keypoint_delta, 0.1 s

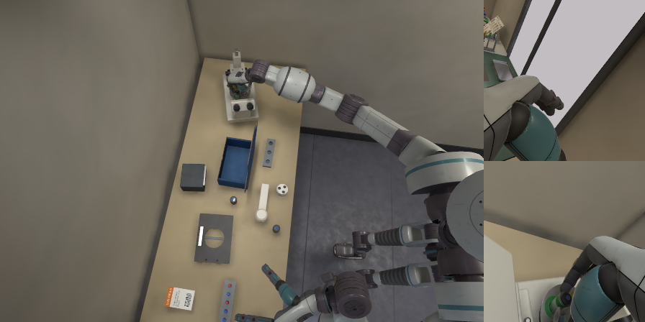R -50 1405 969, 0 100 0, -84 0 55, 14, tips 22 33 153, 24 79 155, 9 56 87. L 19 940 -4, -77 47 44, 49 -1 87, 119, tips 21 14 152, 30 -130 154, 6 -130 154. Base. Camera 1518, -2 92 38, 100 2 0

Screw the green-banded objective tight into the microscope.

R500500500494500504506500497t483506500i515494500m500500499 L500500500 B500500500
